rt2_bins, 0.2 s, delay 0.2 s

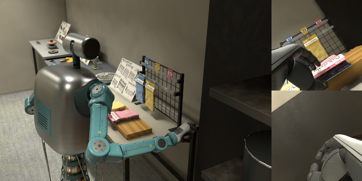R 378 -564 263, 81 -14 -57, 56 -10 82, 6, tips 18 32 107, 18 62 108, 6 43 74. L 379 200 79, 59 -41 -69, -70 17 -70, 40, tips 15 -19 124, 22 -74 125, 4 -75 125. Base. Camera -649 -1353 1005, 59 71 -37, 77 -64 0

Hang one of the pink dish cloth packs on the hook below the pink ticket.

0 128 128 128 128 128 128 240 128 128 128 128 128 128 128 128 128 135 126 129 128 129 128 148 128 128 128 128 128 128 128 128 128 128 128 128
